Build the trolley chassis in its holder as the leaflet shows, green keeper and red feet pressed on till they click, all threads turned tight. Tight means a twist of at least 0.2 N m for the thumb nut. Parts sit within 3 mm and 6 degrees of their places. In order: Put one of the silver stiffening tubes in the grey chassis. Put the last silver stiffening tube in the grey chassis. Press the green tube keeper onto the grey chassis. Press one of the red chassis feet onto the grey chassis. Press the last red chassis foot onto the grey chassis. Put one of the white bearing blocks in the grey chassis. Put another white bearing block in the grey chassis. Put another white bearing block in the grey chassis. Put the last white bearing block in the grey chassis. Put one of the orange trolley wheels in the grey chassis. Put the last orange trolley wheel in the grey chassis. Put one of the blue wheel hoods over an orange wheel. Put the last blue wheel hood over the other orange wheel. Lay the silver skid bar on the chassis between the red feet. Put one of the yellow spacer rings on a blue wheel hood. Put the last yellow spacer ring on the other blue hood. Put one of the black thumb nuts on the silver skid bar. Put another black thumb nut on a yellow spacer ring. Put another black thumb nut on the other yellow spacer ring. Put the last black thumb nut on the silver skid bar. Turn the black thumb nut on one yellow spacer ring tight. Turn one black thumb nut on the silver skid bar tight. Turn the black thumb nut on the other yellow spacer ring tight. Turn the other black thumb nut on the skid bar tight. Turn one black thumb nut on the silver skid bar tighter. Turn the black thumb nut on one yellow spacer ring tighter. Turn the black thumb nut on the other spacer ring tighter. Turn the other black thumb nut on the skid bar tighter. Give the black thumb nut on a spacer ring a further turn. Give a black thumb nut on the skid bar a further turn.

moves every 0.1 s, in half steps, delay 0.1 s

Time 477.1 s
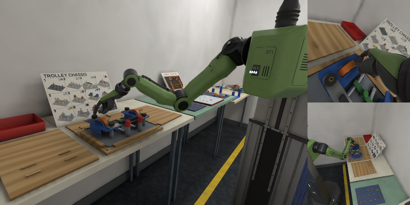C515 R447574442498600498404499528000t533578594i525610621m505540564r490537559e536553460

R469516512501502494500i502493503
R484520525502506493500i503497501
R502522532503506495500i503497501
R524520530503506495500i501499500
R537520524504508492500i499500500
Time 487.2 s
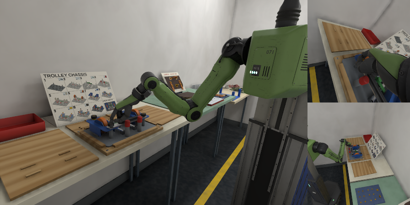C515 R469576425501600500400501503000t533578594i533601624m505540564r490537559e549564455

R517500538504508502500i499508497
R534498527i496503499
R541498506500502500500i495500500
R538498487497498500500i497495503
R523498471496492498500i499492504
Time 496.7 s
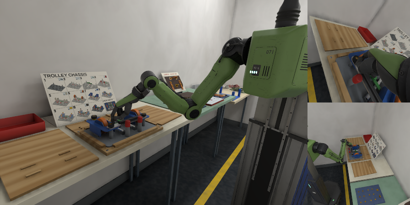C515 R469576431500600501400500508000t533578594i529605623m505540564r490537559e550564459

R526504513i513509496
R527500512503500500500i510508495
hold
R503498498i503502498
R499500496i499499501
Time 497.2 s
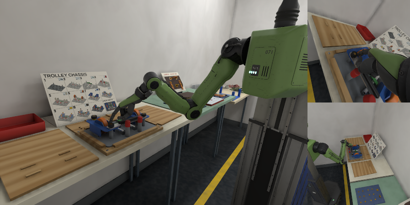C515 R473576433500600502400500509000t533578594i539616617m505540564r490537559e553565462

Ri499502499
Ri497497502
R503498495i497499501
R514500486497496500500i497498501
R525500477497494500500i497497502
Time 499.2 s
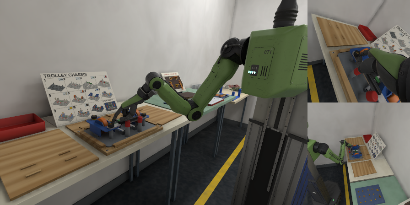C515 R476576429501600499400501506000t533578594i521615619m505540564r490537559e554566459

R470500453i511492503
R462504466i515493502
R462506479503494500500i518498500
R472508491503498500500i519501499
R491508502504500499500i518502499
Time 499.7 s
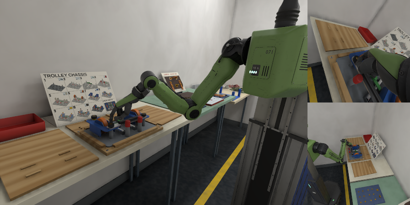C515 R468575429500600499400500507000t533578594i529607622m505540564r490537559e549563457

R520504515504500499500i512499499
R536500523504502502500i507500499
R528500516i502497501
R515500506502500499500i498496502
Ri497491504
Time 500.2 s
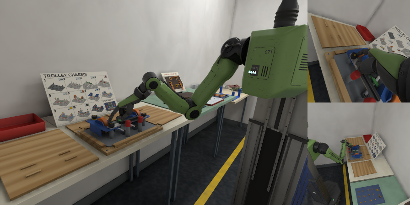C515 R472576433500600502400499510000t533578594i540615618m505540564r490537559e552565462

Ri497494503
R503502495500498500500i496493503
Ri496492503
Ri496492503
Ri497493503
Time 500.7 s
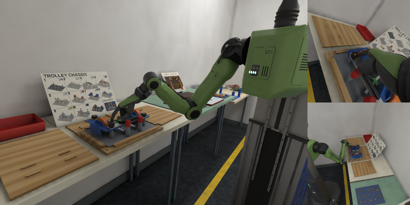C515 R473576433500600502400499509000t533578594i533607621m505540564r490537559e553565462

R502494499i497495502
R502484499i497501500
R500464500501500504500i497505499
R501452507499500511500i498506498
R506470521497500525500
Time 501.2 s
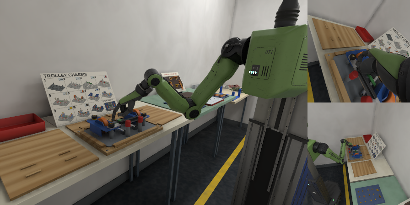C515 R473569433495600502401495509000t533578594i529608622m505540564r490537559e551564462

R512496534497496538500
R520510541498488542500
R524512540498482540500
R526514536499476534500
R526514533502472529500
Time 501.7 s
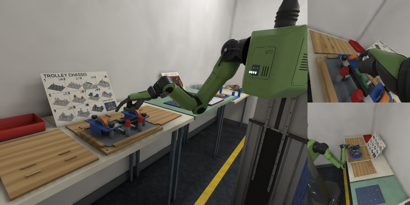C515 R477570443461592498408461497000t533578594i528610621m505540564r490537559e570562491

R525512528506468521500
R524510524507468515500
R519508518506472508500
R513506513505480503500
R507502505503490500500
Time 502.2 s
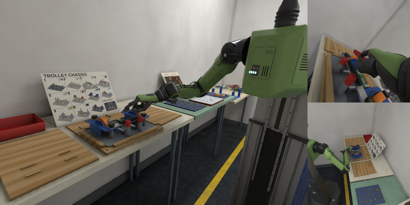C515 R482572449452587491418451471000t533578594i528610621m505540564r490537559e576543515

hold
R500500500
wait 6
Rt500498503m500500501
Rt498485515i499499501m500498512
Rt493456530i497498502m500510540r500501502
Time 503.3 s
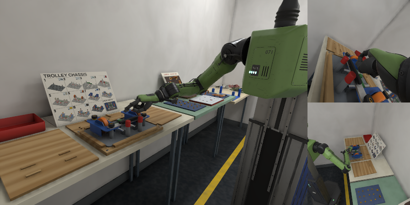C515 R482572449452587491418451470000t533577596i528610621m505540565r490537559e576542516

Rt487430528i496497503m500541556r500502504
Rt486429513i496497502m502564544r500502506
Rt490444503m501555519
Rt489442498m500528502r500501503
Rt489433491m500510499
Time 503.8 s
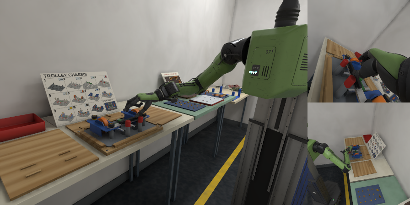C515 R481570447451586489419450470050t523539625i523606624m506601626r490539565e574541516

Rt488425486
Rt488422482
R509520518t488422480
Rt490423480
R511522520t488425479
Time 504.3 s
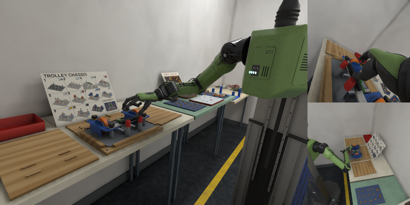C515 R480569446450586489419449471058t521533626i523606624m506606625r490540566e574541516

R512512518t490425479e510494500
R512496518e510476500
R514480517e508460504
R514458504t502470487e501452504
R503456495t503510506e500458500
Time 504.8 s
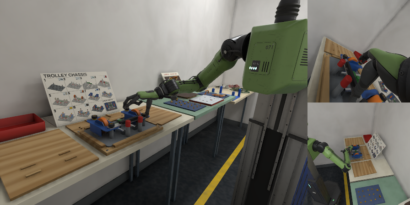C515 R483564450452587490418451471096t512469613i523606624m506606625r490540566e576534516

R497472493t503517509e505474493
R497490497500498500500t503516508
Rt502509503
Rt501504501
R498498501
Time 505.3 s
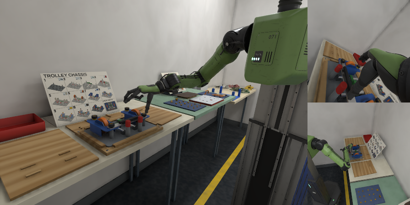C515 R482560449452587490418451470096t515487622i523606624m506606625r490540566e576530516

Rt501501500
hold
hold
hold
R501500502
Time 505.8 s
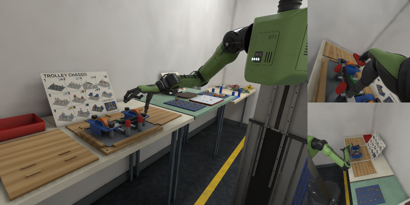C515 R482560449452587490418451470096t516488622i523606624m506606625r490540566e576530516

R500500500
R500500500500502500500
hold
R500500500500498500500t498507502i500494501m500496500
R501500507501486502500t498515502i500484501m500487500
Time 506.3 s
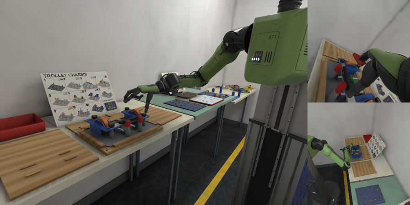C515 R482560449452587490418451470096t516490623i523604624m506606625r490540566e575529516

R500502516501474502500t499514502i500485501m500487501
R501504520502462496500t500510500i500488500m500487500
R503504523501454489500t500507500i500488500m500488500
R504504525502454480500t500509500i500488500m500488500
R507504525504456473500t500511500i500489500m500488500
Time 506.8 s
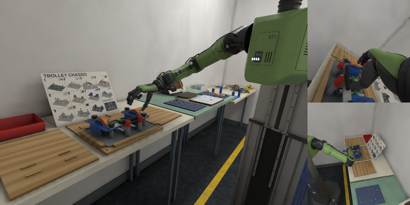C515 R483561454461589478429455445063t515507625i523583625m506586625r490540566e563497528

R512504528507460467500t500510500i500495500m500494500
R515506532507464461500t500507500i500497500m500495500
R518506532508470458500t500502500m500497500
R518506532510476458500i500498500m500498500
R516516523515492470500t501506498i500496499m500496499r500500499
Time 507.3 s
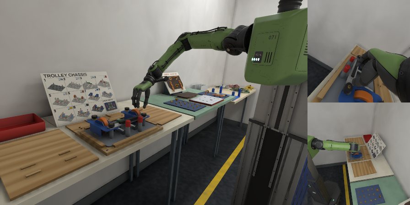C515 R488563462501597476441481421042t515518625i523575625m506575625r490540566e543471519

R512528511516508485500t500502500i501500500m500499500r500500501
R508530507513514497500
R502524503511514504500r500500501
R500514500t500499500
hold
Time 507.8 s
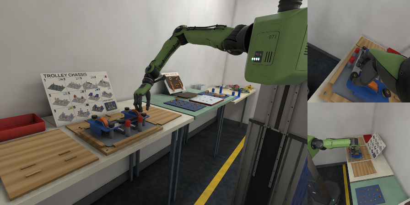C515 R491570465509599487435496424039t515520625i524574625m506574625r490540567e540469516

hold
hold
hold
hold
R504508499504502505500t500503500i500497500m500497500
R506514498509502508500t500505500i499498500m500498500r500500499
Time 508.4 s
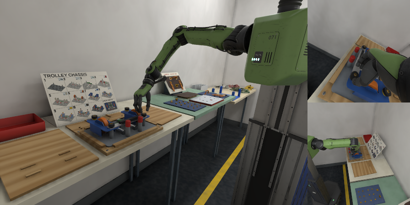C515 R491571465508599488434496425039t515520625i524574625m506574625r490540567e540469516

R506512498511502507500t500503500i500498500m500498500
R503508498512500503500t500506499i499497499m500497499
R502508499512500503500t500499500i500499500m500499500
R500508497511500501500
R500506497511502501500
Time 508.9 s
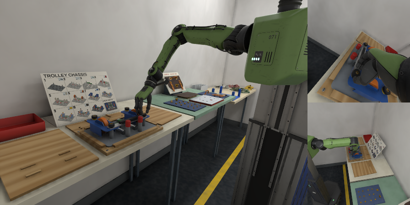C515 R491574465504600500434502425033t515523624i524571625m506571625r490540566e537467514

R500506497511502501500t500499500
R500508497511500501500
R500506497508500501500
R500502497506500501500
hold
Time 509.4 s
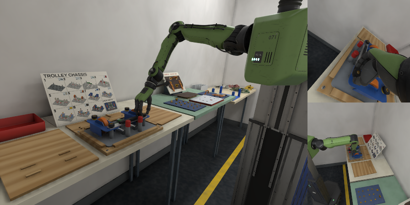C515 R491575465503600507433507426033t515522624i524570625m506571625r490540566e533465509

hold
Rt500504500i500497500m500496500
Rt500505500i500496500m500495500
Rt500505500i500496500m500495500
Rt500504500i500496500m500495500
R501500502t500499500i500496500m500495500
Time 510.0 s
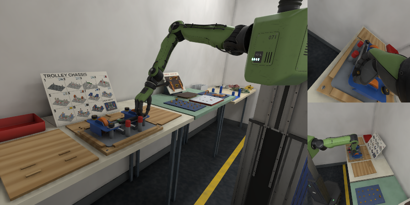C515 R491575465503600507433507426024t515527625i524566625m506565625r490540566e533465509

Ri500495500m500495500
Ri500495500m500500499
Rt500501500i500499500m500498499
Rt501514497i499495498m499493497r500500499
Rt502525492i498490496m499487495r500500497
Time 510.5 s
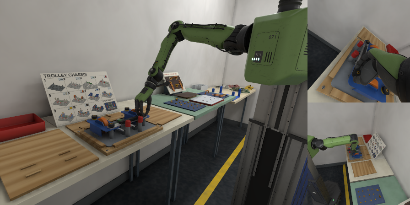C515 R491575465503600508433508426022t515526624i524563626m507564625r490540566e533464509

R500500500500502500500t503529489i498486495m499484493
R500500500498508501500t502521493i498490497m500487495r500500497
R500500500497518502500r500500497
R500500500497524502500t502522492i498490496
R500500500498528504500t503525491i498488496m499485494r500501497
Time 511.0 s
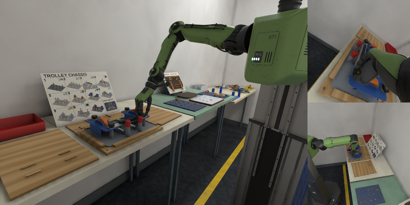C515 R491575465503600506427506432018t514529624i523562625m507564626r490540561e534465511

R498500501500530503500t504528489i498487495m498483492r500501497
R498500501500532503500t506529488i498487495m498481491
R498500504500532503500r500501498
R500500503498532501500t509529489
R498500501497532502500
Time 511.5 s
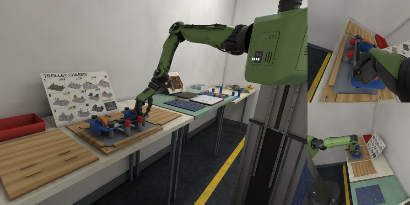C515 R492575465502600504409503458016t510531623i524561625m506564626r490542557e533465510

R498500501497532502500t511528489r500501499
R498498504497532502500
R498498504497530502500t513528488r500501499
R500500503497528505500
R501500502497526505500t514528489i497487495m499480490
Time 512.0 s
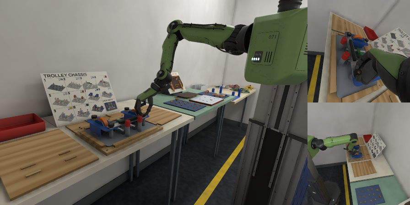C515 R491575465500600500402500481016t509531623i525560625m506564626r490543556e530464506

R501500502498522504500
R500500503500516503500
R500498503498510501500t515527489
hold
Rt516527489i496486494
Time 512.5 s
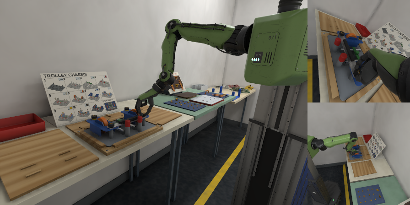C515 R491575465497600498400497495015t510532623i525561625m503563625r490543556e528464503

hold
R500500500t512521493i497489496m502486494
Rt504507498i499496499m501495498
Rt500499500i500501500m500501500
R500500500500500500500t500498500i500502500m499502500
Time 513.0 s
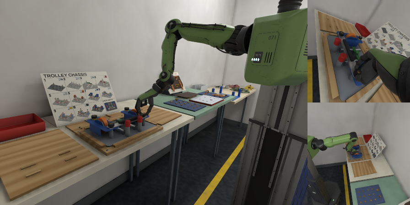C515 R491575465497600498400497495017t510531623i526561625m504564626r490543556e527464503

Rt501497500i500503500m499503500
Rt501496500i500504500m499503500
R500500500502496499500t503494501i500508500m501505500r500498504
R499498498505480496500t504495501i498507500m502503500r500499505
R500498497508460494500i498504500m503502499r500499505
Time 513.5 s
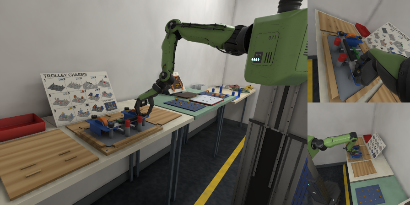C515 R491575465498600500401498488031t512524624i525570625m504570626r490542559e529464504

R502500499508444494500t502499500r500499506
R500500500507434492500t501500500
R499500498505434493500r500499504
R499500498502442496500
R499500498502454496500t501500500
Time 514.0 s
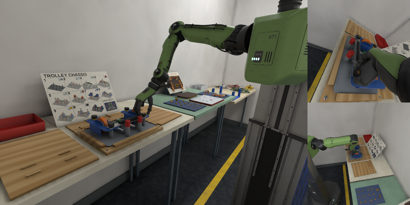C515 R491575465502600506420505441033t514523624i524571625m506571625r490540565e534465511

R502500499503468495500
R502500499503484498500
hold
hold
R501502502500500500500
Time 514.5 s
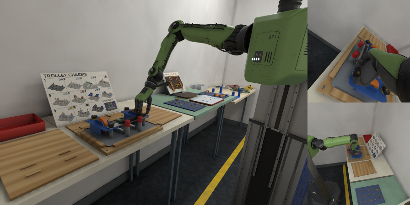C515 R491575465503600508433508426032t515523624i524571625m506571625r490540566e533464509

hold
hold
R497502502i500499501
R497502505
hold
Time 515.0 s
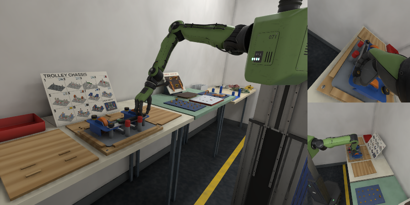C515 R491575465503600507434508426032t515523624i524571626m506571625r490540566e533464509

Ri499500500
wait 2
Rt500504501i500494500m500496501
hold
R501502502500500500500t500504500i500493499m500495500
R501502502t500506500i500493500m500494500
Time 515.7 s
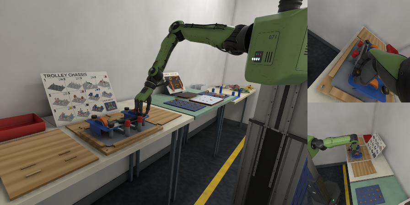C515 R491575465503600507434507426025t515526625i524566626m506567626r490540566e533465510

Rt500506500i500499500m500494500
Rt500500499m500494500
Rt501512496i499492497m500495497r500500499
Rt502524491i498486495m500490494r500500497
Rt504533487i497481494m500485492
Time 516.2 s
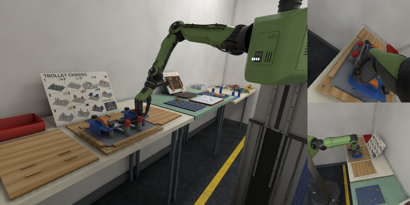C515 R491575465503600507434507425019t515529624i524564625m506563625r490540565e533465510

Rt503528489i497484495m499487494r500500497
R502500499500504500500t504529488i497483494m499486494r500500497
R500500500498510501500t504530487i497482493
R500500500498514501500t505527489i498484494m500487494r500500497
R500500500497516502500t504521493i498487496m500490496
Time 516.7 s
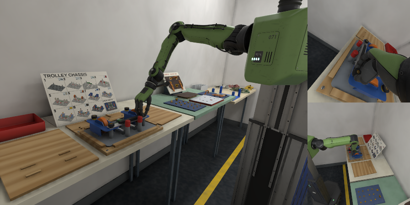C515 R491575465503600506429506430017t513530624i524563625m506563625r490540560e534465511

R500500500498518504500t505524491i497486495m500488495r500501497
R500500500500518503500t506528490i497485495m499487494
R500500500501520502500t508531488i497483494m499485493r500501498
R500500500501520502500r500501499
R500500500500520503500t510531487r500501499
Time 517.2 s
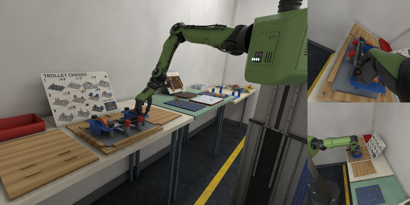C515 R491575465501600505418504443017t510530624i525562625m507563625r490542557e535466512

R498500501498520501500t511531487m499484492r500501499
R500500503498520501500
R500500503500520500500
R498500501500522500500t514531487m498483492r500501500
R498500501498522501500
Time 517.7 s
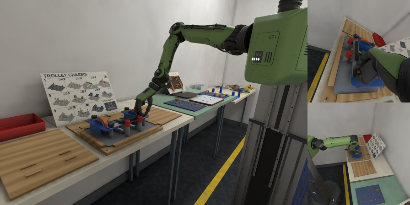C515 R491575465501600504409503459017t508531623i525561625m507565626r490543556e533465510

R500500503498520501500t516531487m498482491
R498500504500520503500
R497500505498522504500
R497500505497522502500
R497500505497522502500
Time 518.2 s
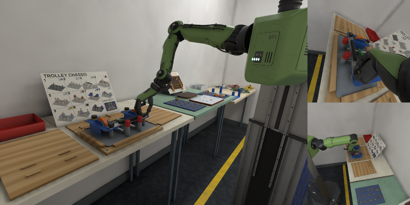C515 R491575465500600501403500475016t514531624i525560625m506566626r490543556e532465508

R498500507500522503500t512530487m499480490
R498500507498522504500
R498500507498520504500
R498500507498516504500
R498500507500514503500
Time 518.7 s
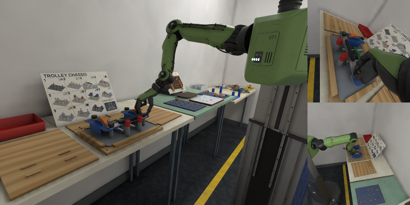C515 R491575465498600499400498492017t514531624i525560625m507566626r490543556e529464504

R498500507500510503500
hold
hold
R498500504t507515495i497492497m499489496
Rt499500500i500499500m500500501
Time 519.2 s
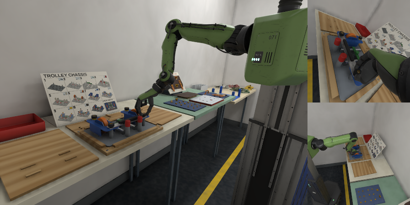C515 R491575465497600499400497494017t514531624i525560625m506566625r490543556e528464503

Rt500499500i500502500m500502500
Rt501498500i500503500m500503500
Rt501497500i499503500m500504500
Rt501492500i500509500m500507500r500499502
Rt501491500i499511499r500499505
